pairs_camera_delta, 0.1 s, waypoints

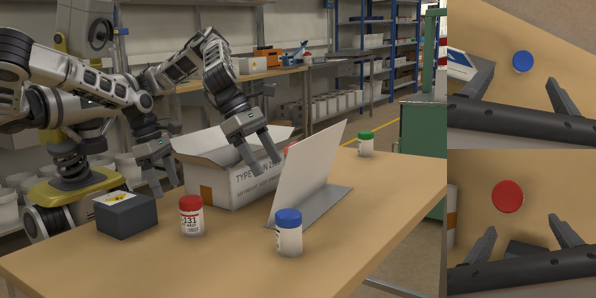R -138 90 1026, 31 94 16, -27 25 -93, 85. L 93 32 914, 49 87 -4, -50 25 -83, 85. Base. Camera 455, -7 -97 -24

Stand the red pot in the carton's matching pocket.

R: position x=+36 y=-2 z=+1 rotation rx=+0.0 ry=+0.0 rz=-0.2 | L: position x=+22 y=+55 z=-6 rotation rx=-0.3 ry=+0.2 rz=+0.0 | base forward=+0 left=+0 turn_left=+0.0
